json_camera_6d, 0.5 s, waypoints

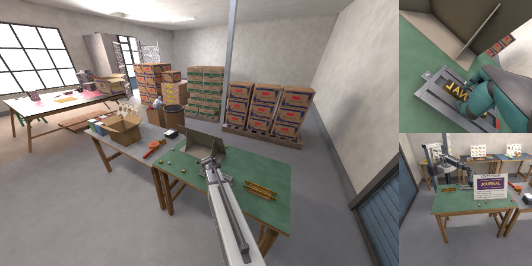R 94 292 982, 0 86 52, 49 -45 74, 14, tips 15 24 122, 15 71 123, 6 35 80, -8 30 71, -18 31 63. Base. Camera 786, 0 -86 -51
{"arm": {"position": [0.094, 0.292, 0.982], "rotation": [-0.870, -0.256, 0.422, 0.493, -0.450, 0.745], "gripper": 0.014, "thumb": [0.015, 0.024, 0.122], "index": [0.015, 0.071, 0.123], "middle": [0.006, 0.035, 0.080], "ring": [-0.008, 0.030, 0.071], "little": [-0.018, 0.031, 0.063]}, "base": [0.000, 0.000, 0.000]}

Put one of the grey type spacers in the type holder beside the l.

{"arm": {"position": [0.075, 0.264, 0.974], "rotation": [-0.822, -0.295, 0.487, 0.570, -0.426, 0.703], "gripper": 0.017, "thumb": [0.015, 0.022, 0.122], "index": [0.015, 0.073, 0.123], "middle": [0.006, 0.036, 0.086], "ring": [-0.009, 0.031, 0.076], "little": [-0.018, 0.031, 0.069]}, "base": [0.000, 0.000, 0.000]}
